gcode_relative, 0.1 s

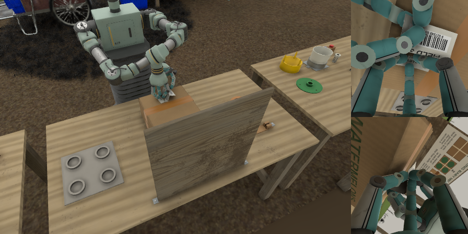R 580 116 165, 94 -9 -34, 34 -3 94, 3, tips 0 -11 146, 10 2 146, -4 7 146. L 602 54 148, 4 1 -100, 63 77 3, 12, tips 0 16 147, 11 -6 146, -11 -7 146. Base. Camera 1445 -214 921, -63 26 -73, 41 91 -2

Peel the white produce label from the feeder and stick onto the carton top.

T1 G91 G1 X-0.4 Y2.0 Z0.2 A0.0 B0.0 C0.0 S13.2
T1 M100 (thumb) 0.0 -2.3 -0.1
T1 M100 (index) 0.6 1.4 -0.1
T1 M100 (middle) -2.7 -0.1 -0.1
T2 G91 G1 X0.0 Y0.0 Z0.0 A0.0 B0.0 C0.0 S11.7
T2 M100 (thumb) 0.0 -3.3 -1.1
T2 M100 (index) -2.7 1.0 -1.7
T2 M100 (middle) 1.3 1.2 -0.8
